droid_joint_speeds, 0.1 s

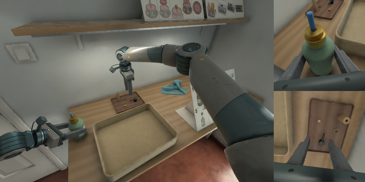R joints 102 15 -109 64 -77 82 125, 754 -116 135, 4 -7 -100, 98 20 3, 52. L joints 71 68 -93 128 -139 28 -142, 580 198 65, 57 -59 -58, -71 -70 0, 71. Torso joints 625. Head -14 36. Camera 141 -20 586, 78 -20 -59, -24 -97 0

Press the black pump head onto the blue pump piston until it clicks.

[-0.25, -0.04, -0.05, -0.45, -0.04, -0.07, -0.19, 0.61, 0.00, 0.00, 0.00, 0.00, 0.00, 0.00, 0.00, 0.53, 0.000, 0.00, 0.00]
